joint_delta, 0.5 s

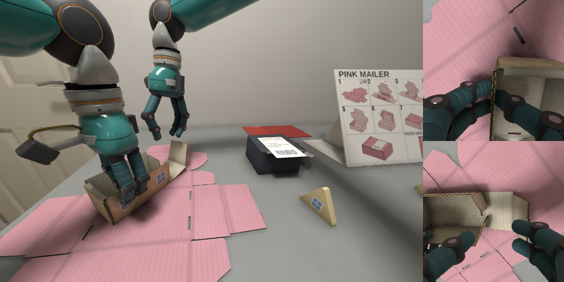R joints 105 68 -102 97 -68 63 -61, 487 -220 918, -3 17 -98, 22 -96 -18, 40, tips 0 -29 145, 12 28 147, -12 28 147. L joints 96 17 -80 82 -96 82 98, 416 -94 858, 0 0 -100, 97 23 0, 0, tips 0 8 144, 12 -6 145, -12 -6 145. Torso joints 467. Base. Head -45 25. Camera 171 -64 1049, 64 -64 -42, -71 -71 0

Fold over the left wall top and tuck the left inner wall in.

R430552546405595527320501t500499500i500500500m500500500 L496498497495496494497500t500482491i500515493m500514493 B500500500
